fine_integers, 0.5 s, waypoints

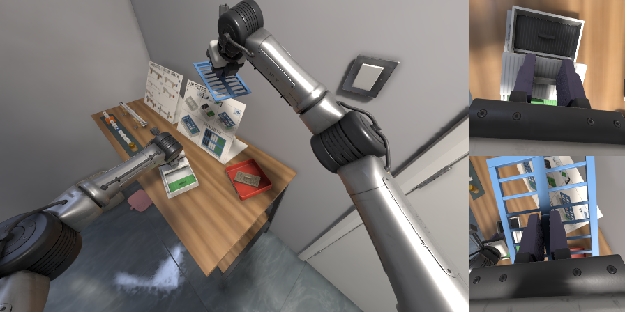R 766 -144 1225, 73 12 -67, 16 -99 1, 11. L 746 91 909, 54 12 -83, 23 -97 0, 29. Base. Camera 237 -24 1389, 66 -21 -72, -30 -95 0
76598,-14391,122510,-28093,-2345,-12418,1104,74599,9063,90889,-29269,-3372,-8942,2880,0,0,0

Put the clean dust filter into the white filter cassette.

76603,-14387,122522,-28093,-2345,-12421,0,74624,9100,87160,-29223,-3212,-8975,20,-5,-8,-1
